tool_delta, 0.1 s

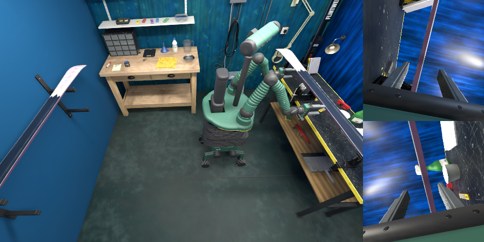R 1052 1005 908, 100 0 1, 0 100 0, 66. L 1049 1005 1408, 100 0 1, 0 -100 0, 66. Base. Camera 1176, -4 77 64, 100 5 0

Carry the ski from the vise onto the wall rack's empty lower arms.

R504505530500500500495 L497495530500500500496 B500500500
